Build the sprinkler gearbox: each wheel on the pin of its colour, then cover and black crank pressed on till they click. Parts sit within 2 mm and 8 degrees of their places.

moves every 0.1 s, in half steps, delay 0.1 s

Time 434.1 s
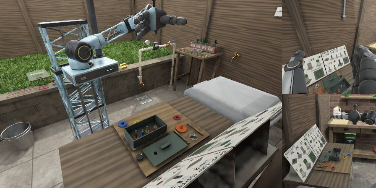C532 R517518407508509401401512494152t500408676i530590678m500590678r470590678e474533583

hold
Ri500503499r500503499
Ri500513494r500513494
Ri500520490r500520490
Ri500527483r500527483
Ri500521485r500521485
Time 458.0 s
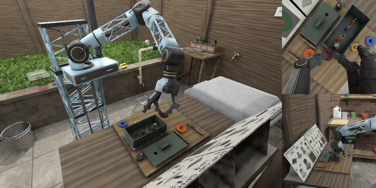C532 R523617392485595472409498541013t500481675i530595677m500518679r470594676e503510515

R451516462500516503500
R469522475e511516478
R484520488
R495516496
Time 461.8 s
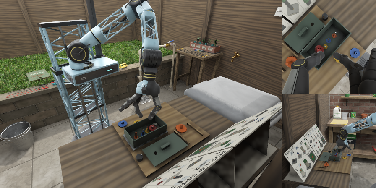C532 R500618391490593464404500528027t500473676i530625657m500524678r470624657e498500515

R448506541491464499500e450436518
R458524534493472500500e463450493
R469548522496484499500e482468467
R486556509499494502500
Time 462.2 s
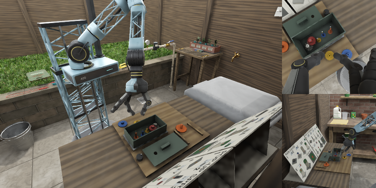C532 R490621399500591458400502505028t500473676i530625657m500524678r470624657e487485517

R495546504
R499528502
R500518500
R501510498
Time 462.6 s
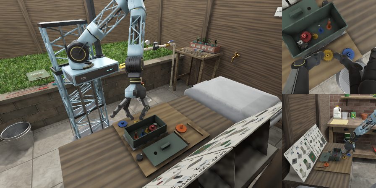C532 R489629399500591458400502504028t500473676i530625657m500524678r470624657e488484511

hold
R500502500
hold
hold
hold
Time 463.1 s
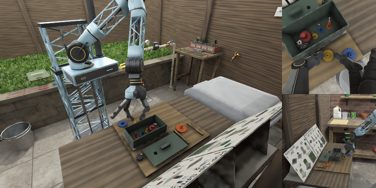C532 R489630399500591458400502504028t500473676i530625657m500524678r470624657e489485510

R499512502
R499524502
R499526502
R500518500
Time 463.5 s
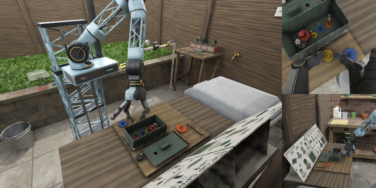C532 R489633400500591458400502504028t500473676i530625657m500524678r470624657e489485508

R500510500
R500506500
hold
hold
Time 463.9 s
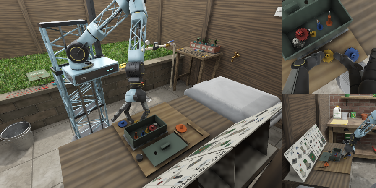C532 R489635400500591458400502504028t500473676i530625657m500524678r470624657e490486506

hold
Rt500503500m500498500
Rt500506500m500495500
Rm500495500
Rt500506500m500495500
Rt500506500m500495500
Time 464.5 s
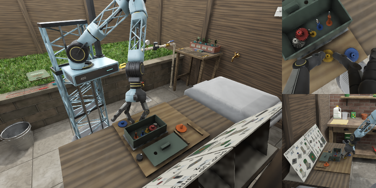C532 R489635400500591458400502504020t500477676i530625657m500521678r470624657e490486506

Rt500503498m500495498
Rt500508497i500495504m500487495r500495504
Rt500513494i500493506m500479491r500493506
Rt500515494i500493506m500476490r500492506
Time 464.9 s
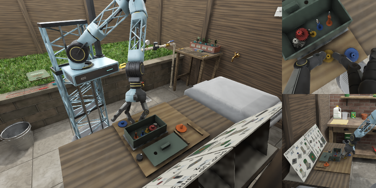C532 R489635400500591458400502504017t500479676i530624658m500520679r470623658e490486506

Ri500492506m500476489r500492506
Rt500516493i500492506r500492506
R500492500i500492506m500475489r500492505
R500484500i500492505r500492505
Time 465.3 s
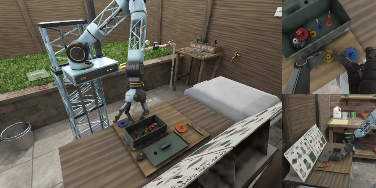C532 R489635400500591458400502504017t500479676i530614666m500520679r470613666e490486506

R499470502i500492505m500474488r500492505
R499462502i500493504r500492505
R500462500i500493504r500492505
R500472500i500494503r500492504
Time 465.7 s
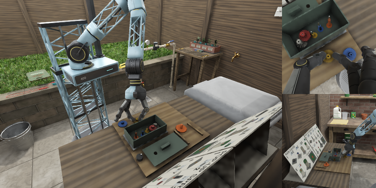C532 R489630400500591458400502504017t500479676i530605672m500520679r470604672e488484509

R500486500
R498494499i500496502
hold
Ri500497501r500498500
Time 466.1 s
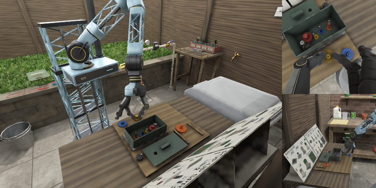C532 R489626400500591458400502504017t500479676i530598675m500520679r470596676e486483512

hold
R500488500i500498501
R500468500
R509454487500498500500
R526452464
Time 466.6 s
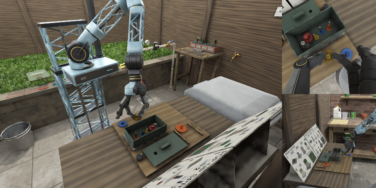C532 R489624400500591458400502504017t500479676i530595676m500520679r470594676e485482514

R542468439e527532490
R553490424499498502500e544546467
R550508428e543544457
R538516444e532532459
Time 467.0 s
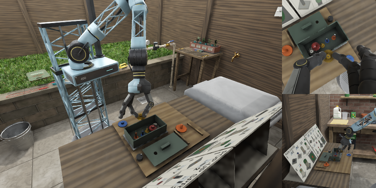C532 R496617389500591458400501502017t500479676i530595677m500520679r470594676e490487512

R523516465498498499500e520520470
R512512484
R505510494
R503506500
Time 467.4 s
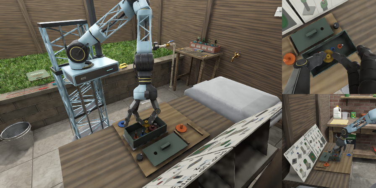C532 R502620381500590457400501501017t500479676i530595677m500520679r470594676e495493506

hold
hold
hold
R500508500
